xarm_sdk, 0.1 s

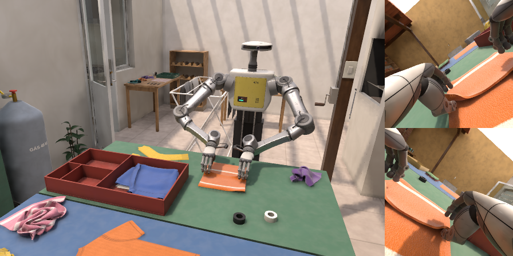R 721 -144 838, 46 0 -89, 89 0 46, 32, tips 15 26 134, 25 75 135, 6 75 135, -11 75 131. L 721 45 837, 46 0 -89, -89 1 -46, 32, tips 15 -27 134, 25 -75 135, 6 -75 135, -11 -75 131. Base. Camera 2061 149 1595, -90 -26 -34, -29 96 2
right.set_servo_cartesian([720.6, -143.6, 837.9, 152.8, 0.0, 90.0])
right.set_gripper_position(266)
right.move_thumb(14.6, 26.2, 133.9)
right.move_index(24.7, 74.8, 135.3)
right.move_middle(6.0, 75.0, 135.2)
right.move_ring(-11.4, 74.9, 131.0)
left.set_servo_cartesian([721.3, 44.7, 837.4, -152.9, -0.1, -90.4])
left.set_gripper_position(261)
left.move_thumb(14.7, -27.0, 133.7)
left.move_index(24.6, -75.0, 135.4)
left.move_middle(6.5, -75.1, 135.2)
left.move_ring(-11.4, -75.4, 131.1)
base.move(0.0, 0.0, 0.0)

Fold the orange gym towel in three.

right.set_servo_cartesian([710.1, -143.4, 850.5, 155.1, 0.1, 90.3])
right.set_gripper_position(271)
right.move_thumb(14.3, 25.6, 134.2)
right.move_index(25.0, 75.0, 134.7)
right.move_middle(5.9, 74.8, 134.8)
right.move_ring(-11.3, 74.9, 131.0)
left.set_servo_cartesian([710.8, 45.4, 849.5, -155.2, 0.0, -90.3])
left.set_gripper_position(262)
left.move_thumb(15.0, -26.7, 133.8)
left.move_index(24.6, -74.8, 135.4)
left.move_middle(7.1, -75.8, 135.2)
left.move_ring(-11.3, -74.8, 131.3)
base.move(-0.1, 0.0, 0.0)
